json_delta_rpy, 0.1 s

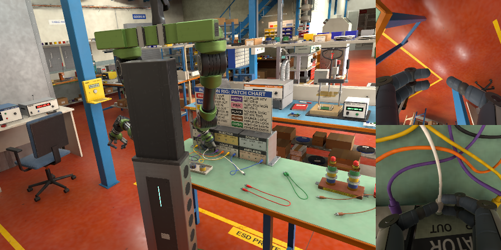R 552 -27 29, 22 6 -97, 15 98 10, 4, tips 0 -9 126, 12 13 130, -12 12 131. L 301 561 112, 25 11 -96, -42 91 0, 27, tips 0 22 130, 12 -22 131, -12 -21 131. Base. Camera -1105 -548 838, 88 35 -33, 34 -94 -9

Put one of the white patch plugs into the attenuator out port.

{"right": {"position": {"x": 3.6, "y": -1.0, "z": 0.5}, "grip": 0.00}}
